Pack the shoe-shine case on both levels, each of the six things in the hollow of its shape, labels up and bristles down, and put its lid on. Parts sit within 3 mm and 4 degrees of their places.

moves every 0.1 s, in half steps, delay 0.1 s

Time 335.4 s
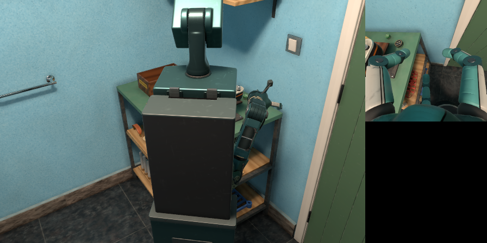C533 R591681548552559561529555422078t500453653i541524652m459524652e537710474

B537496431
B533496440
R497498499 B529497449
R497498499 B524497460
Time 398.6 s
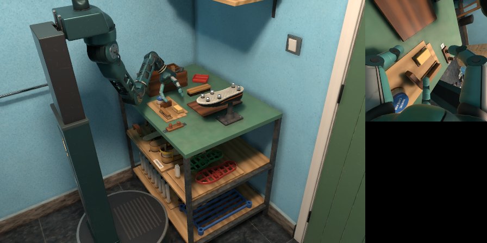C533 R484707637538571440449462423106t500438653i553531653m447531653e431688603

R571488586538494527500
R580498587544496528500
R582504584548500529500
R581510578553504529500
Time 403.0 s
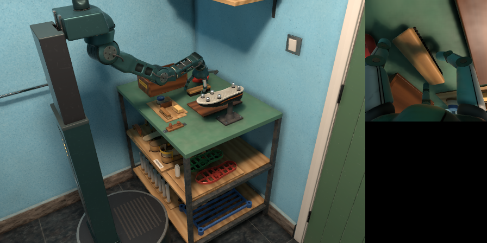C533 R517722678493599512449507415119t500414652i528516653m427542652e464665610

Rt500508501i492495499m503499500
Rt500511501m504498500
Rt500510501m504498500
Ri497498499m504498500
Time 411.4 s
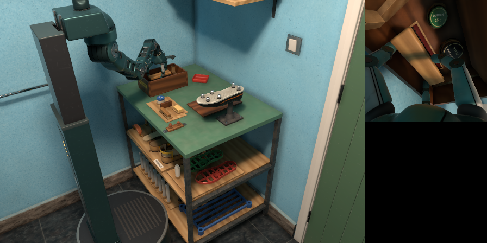C533 R456712710499600507451506413093t500426650i518510653m439535652e432667628

R498520499
R497510498500500500500
R498506499499500502500
R500506500498500503500
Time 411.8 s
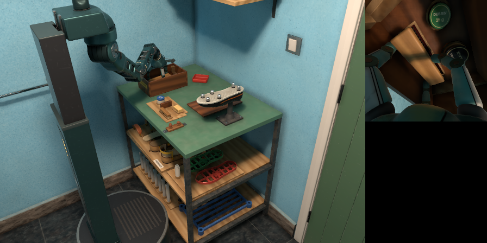C533 R455717710500600508451507413093t500426650i518510653m439535651e431669627

R502508501498500503500
R502508501498500503500
R503504499498500503500
hold
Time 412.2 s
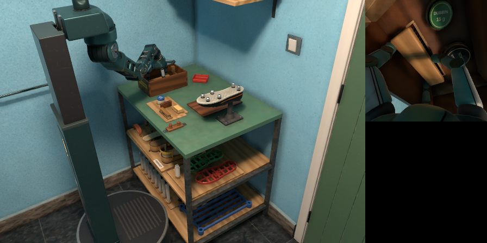C533 R455719710498600506451504413094t500426650i518510653m439535651e432667628

hold
R500500500
hold
hold
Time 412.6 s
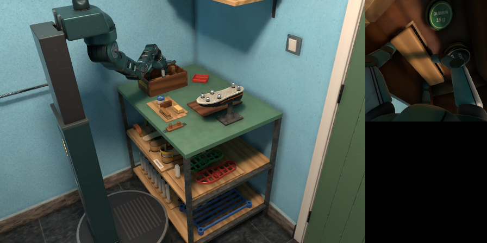C533 R455719710496600505451503413094t500426650i518510653m439535651e432667628

Rt500495500i505503500m498501500
Ri505503499m496502500
Rt500494499i505503499
Rt500494499i505503499m496502500
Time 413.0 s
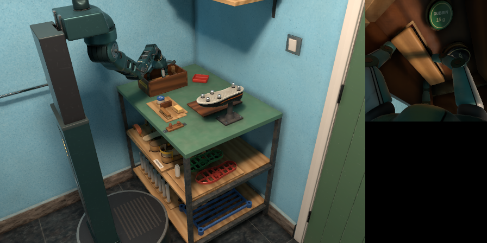C533 R455719710497600505451503413099t500422650i521512653m438536652e432667628

R500500500t500494499i507504501
Ri505503501m499500500
Rt500496499m502499499
Rt500495499m503498500
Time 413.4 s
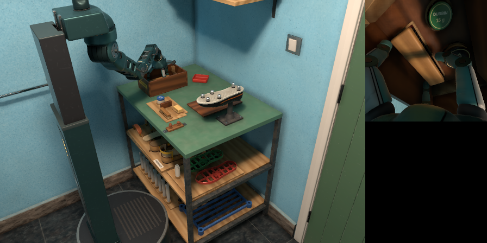C533 R456719710497600505451503413110t500417650i527516653m435538652e432667628

Rt500495499m502499500
Rt500494498
Rt500493497m501499500
Rt500492497m502499501
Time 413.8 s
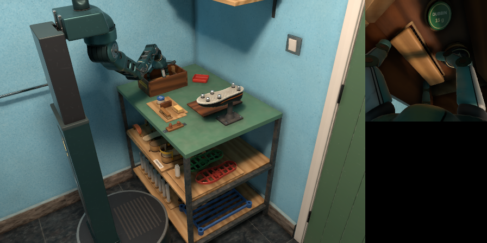C533 R456719710497600505450503413110t500415650i528516653m437536651e432667628

Rt500492497
R499492502t500492497m502499501
R501484503t500492496m502499500
R501466503t500492497
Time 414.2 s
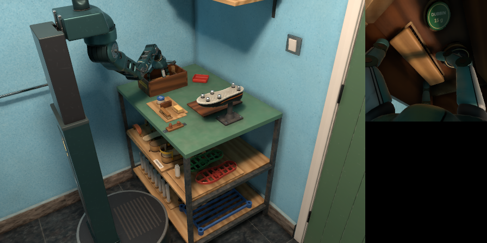C533 R456719710497600505450503414112t500411648i528516653m438536652e432667628

R499454502m501500499
R499454502t500496499m499501499
R499464502t500498499
R498478503t500501500m498501500
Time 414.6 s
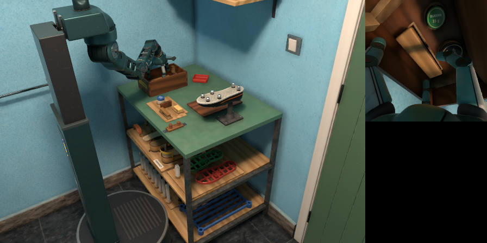C533 R456712709497600505450503414114t500406647i528516653m439535651e432666628

Rt500503501
Rt500505501
Rt500506501
R498496499t500520504i501501499m505497501
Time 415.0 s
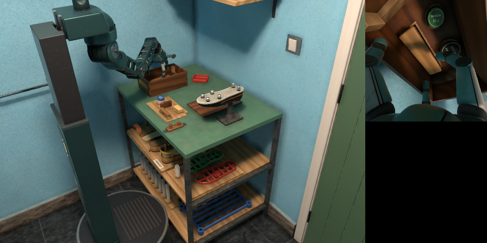C533 R456709710497600505450503414113t500410648i528516653m437536651e432666629

R500484500t500523504i501501500m510494501
R502468501t500524503m513493501
R503452499t500519501m512493500
R501444498t500514500m511494500
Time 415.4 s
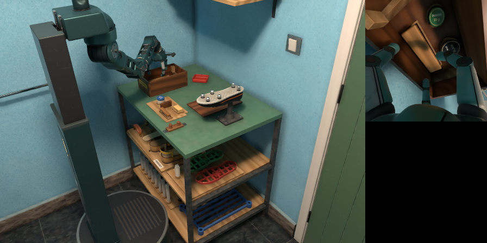C533 R456706710497600506451503413092t500433652i529517653m446531652e432665630

R500448500t500511500m511494500
R500458500t500509500m511494500
R500478500t500511500m510494500
R500492500t500512500m510494500
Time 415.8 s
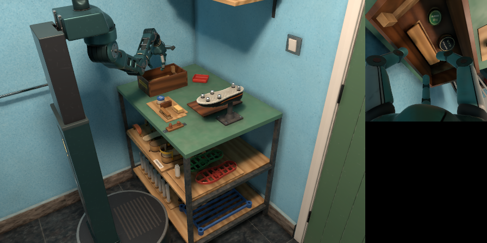C533 R456695710497600506451503413071t500449652i529517653m458524652e433662632

Rt500512500m510495500
Rt500507500m504498500
Rt500505500m504498500
Rt500503499i496498498m504498499
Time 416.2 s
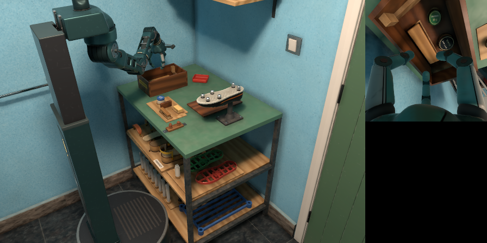C533 R456694710497600506451503413054t500463652i529517653m469518652e433661632

R500494500t500502500i500500499m501499500e500494500
R500482500t500505499i494496498m506497499e500482500
R500468500t500510497i488493496m512493496e501468498
R500458500t500501500i499499500m502499500e500460500
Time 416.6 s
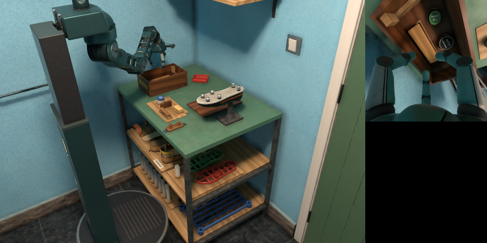C533 R456692710497600506451503413049t500466652i527516652m472516652e433660632

R500450500t500497501i505503502m496502501e502456501
R501450498i509505503e502456501
R501456498e500458500
R500460500e500460500
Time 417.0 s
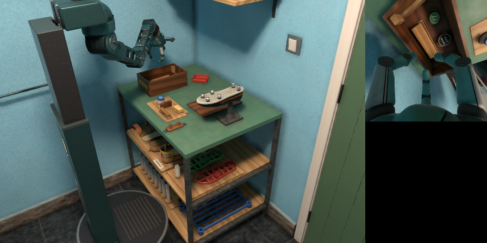C533 R456682710497600506451503413046t500467652i527515652m473516652e433650632

R500462500e500462500
R498460499e500462500
R498462499e501462498
R500460500e500460500
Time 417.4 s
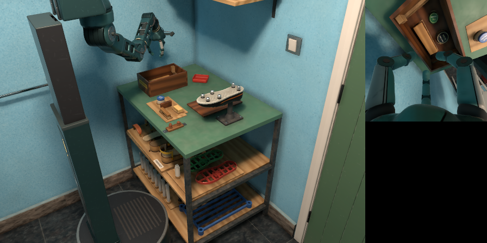C533 R456673710497600506451503413049t500467652i529517652m472516652e433642632

R500460500e500460500
R500460500e500460500
R500462500e501460498
R500460500e501460498
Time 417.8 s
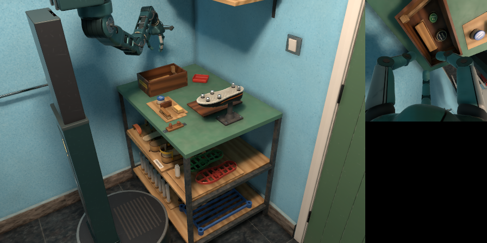C533 R456665710497600506451503413049t500467652i529517652m472516652e433633632

R500460500e501460498
R500460500e501460498
R500466500e499462497
R501478498e500470496
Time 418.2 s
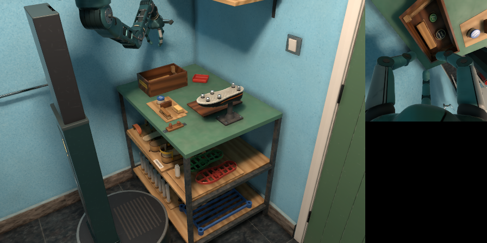C533 R456656710497600506451503413049t500467652i529517652m472516652e433624632

hold
hold
hold
hold
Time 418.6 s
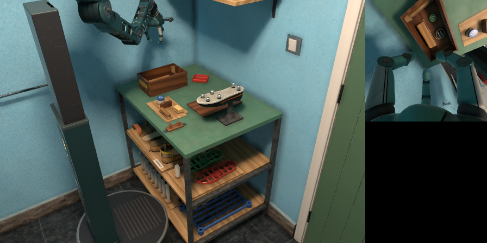C533 R456654710497600505451503413049t500467652i529517652m472516652e433621632

hold
R498510499506506502500t500498500i502501500m498501500
R498524496512514503500
R495546490520522506500t500498500
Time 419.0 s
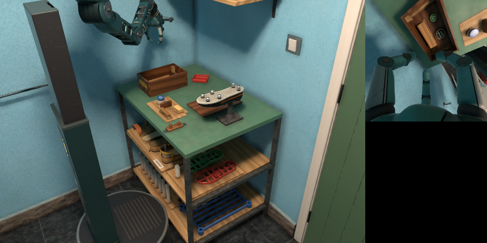C533 R456654710496600507449504414050t500466652i529517652m471517652e433622631

R495560482528532508500
R492572471536540511500
R489574462542544515500
R484570447546544518500
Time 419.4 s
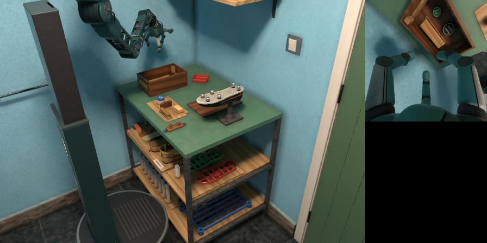C533 R455666707494596528431516430054t500465652i531518653m470517652e430637618

R483558434546544520500
R483548423544544524500
R487540413540544526500
R492536405532546528500
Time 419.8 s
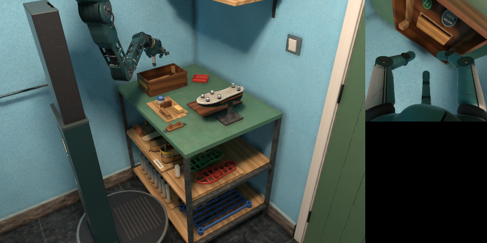C533 R452679694495580559410522463054t500465652i531518653m470517652e422653592

R502536401525548531500
R513540402517554530500
R523544405506558528500
R530550412495558526500
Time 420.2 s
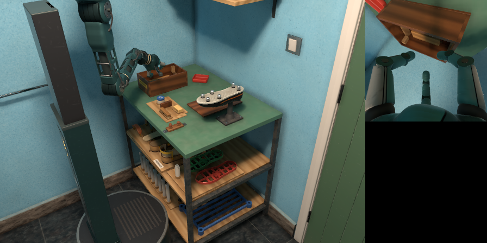C533 R452687673504567574400505501054t500465652i531518653m470517652e416658568

R535554420487560525500
R534554425479560522500
R529552429473558520500
R523546431468556520500
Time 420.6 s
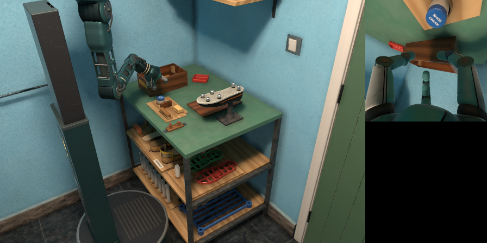C533 R460698655523574563411490544054t500465652i531518653m470517652e415658563

R513538435465554518500
R505528444466548516500
R499520454469540515500
R496514469475528513500
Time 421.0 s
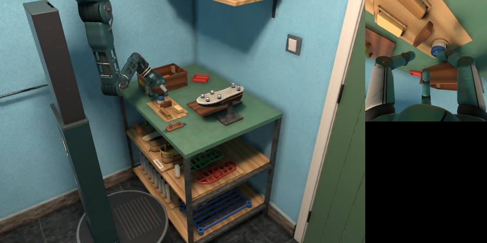C533 R464706640532589533436495576054t500465652i531518653m470517652e417658570

R496508481485518509500
R497504491492510505500
R499500497
hold
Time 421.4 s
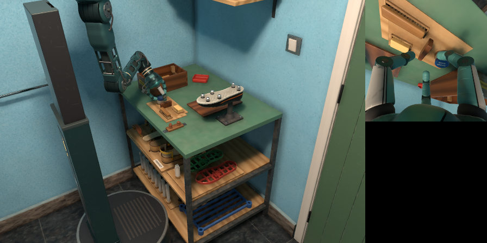C533 R463709634530594517448501586054t500465652i531518653m470517652e418657576

hold
Rt500508500i503502500m497502500
hold
hold
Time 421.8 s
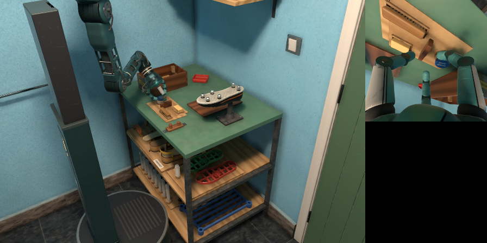C533 R463708634530594517449501586054t500466652i531518653m469518652e419657576

hold
hold
hold
hold
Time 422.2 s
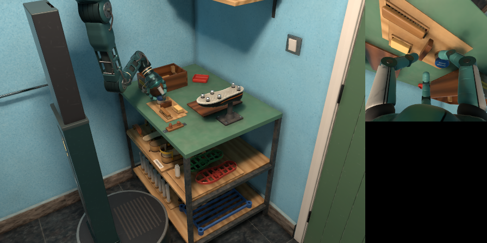C533 R463708634530594517448501586053t500472652i534519653m467519652e419657576

hold
hold
R502510501
R506522502
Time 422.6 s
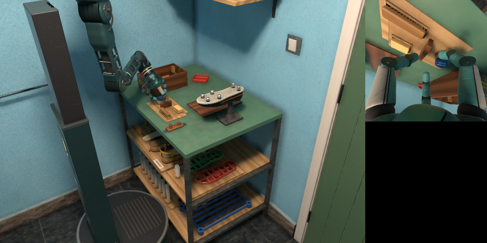C533 R463708634530594517448501586053t500472652i534519653m467519652e419657576

R512534503
R516542505497500501500
R513542506
R510534506
